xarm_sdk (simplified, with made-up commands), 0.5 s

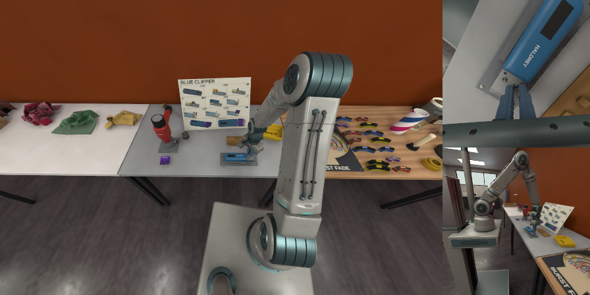R 478 77 40, 0 0 -100, 67 74 0, 7. Base. Camera -4 162 730, 58 9 -81, 16 -99 0
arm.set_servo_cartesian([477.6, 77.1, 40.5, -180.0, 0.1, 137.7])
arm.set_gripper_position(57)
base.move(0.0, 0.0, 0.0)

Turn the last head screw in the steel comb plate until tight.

arm.set_servo_cartesian([474.1, 76.0, 40.3, -180.1, 0.1, 98.7])
arm.set_gripper_position(1)
base.move(-0.1, 0.0, 0.0)
